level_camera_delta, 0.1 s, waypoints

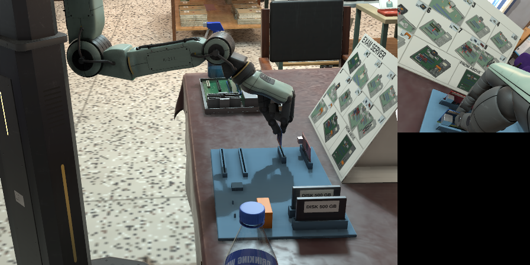R 198 541 1266, 14 99 1, 96 -14 -26, 0, tips 19 49 148, 23 63 150, 8 53 77, -14 50 69. Base. Camera 1398, -1 40 92, 100 2 0

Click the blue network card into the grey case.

R474481586500500500500t507537481i507461477m500500500r500502499 B500500500
